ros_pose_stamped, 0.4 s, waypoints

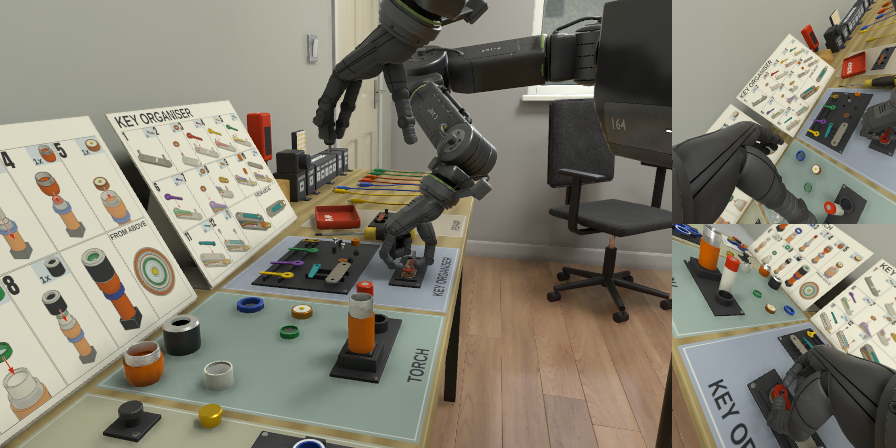R 454 -55 15, -1 8 -100, 100 -1 -1, 7, tips 15 25 90, 15 52 92, 6 37 55, -9 35 50, -18 34 45. L 541 93 242, 0 0 -100, -72 70 0, 81, tips 13 10 103, 18 -89 104, 3 -90 105, -11 -90 102, -24 -88 86. Base. Camera 661 693 307, -12 -95 -27, -99 13 -1
right_pose: {position: {x: 0.4535, y: -0.0553, z: 0.0148}, orientation: {x: -0.709, y: -0.704, z: -0.026, w: 0.032}}
right_gripper: {position: 0.0071}
right_thumb: {thumb_x: 0.0151, thumb_y: 0.0248, thumb_z: 0.0903}
right_index: {index_x: 0.0148, index_y: 0.0521, index_z: 0.0920}
right_middle: {middle_x: 0.0055, middle_y: 0.0368, middle_z: 0.0555}
right_ring: {ring_x: -0.0088, ring_y: 0.0347, ring_z: 0.0500}
right_little: {little_x: -0.0182, little_y: 0.0341, little_z: 0.0451}
left_pose: {position: {x: 0.5407, y: 0.0930, z: 0.2423}, orientation: {x: 0.390, y: -0.921, z: -0.001, w: 0.001}}
left_gripper: {position: 0.0806}
left_thumb: {thumb_x: 0.0126, thumb_y: 0.0104, thumb_z: 0.1033}
left_index: {index_x: 0.0177, index_y: -0.0891, index_z: 0.1042}
left_middle: {middle_x: 0.0034, middle_y: -0.0896, middle_z: 0.1052}
left_ring: {ring_x: -0.0105, ring_y: -0.0901, ring_z: 0.1021}
left_little: {little_x: -0.0237, little_y: -0.0879, little_z: 0.0857}
base: {forward: 0.0000, left: 0.0000, turn_left: 0.000}

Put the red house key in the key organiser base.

right_pose: {position: {x: 0.4533, y: -0.0551, z: 0.0072}, orientation: {x: -0.709, y: -0.704, z: -0.026, w: 0.031}}
right_gripper: {position: 0.0000}
right_thumb: {thumb_x: 0.0156, thumb_y: 0.0284, thumb_z: 0.0887}
right_index: {index_x: 0.0158, index_y: 0.0480, index_z: 0.0900}
right_middle: {middle_x: 0.0055, middle_y: 0.0368, middle_z: 0.0554}
right_ring: {ring_x: -0.0089, ring_y: 0.0349, ring_z: 0.0498}
right_little: {little_x: -0.0178, little_y: 0.0340, little_z: 0.0450}
left_pose: {position: {x: 0.5407, y: 0.0929, z: 0.2423}, orientation: {x: 0.390, y: -0.921, z: -0.001, w: 0.001}}
